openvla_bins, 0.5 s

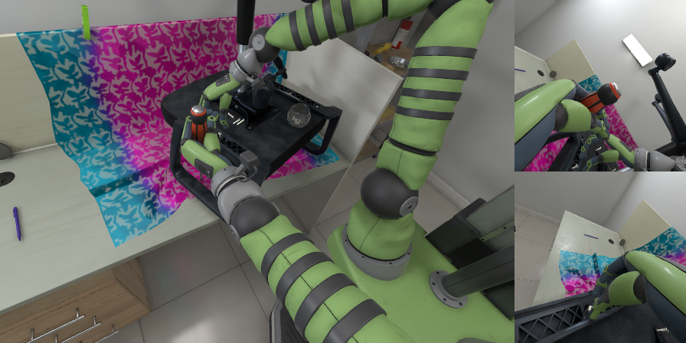R -110 -140 718, -11 65 75, -99 3 -16, 22, tips 14 23 147, 23 60 144, 6 59 144. L -91 -113 509, 7 -76 65, 99 12 3, 0, tips 15 -40 147, 23 -50 143, 6 -43 142. Camera 785, 11 -64 -76

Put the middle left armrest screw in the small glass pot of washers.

128 130 131 129 129 127 47 128 128 128 128 128 128 128 128 128 128 128 128 128 128 128 0 128 128 128 128 128 128 128 128 128
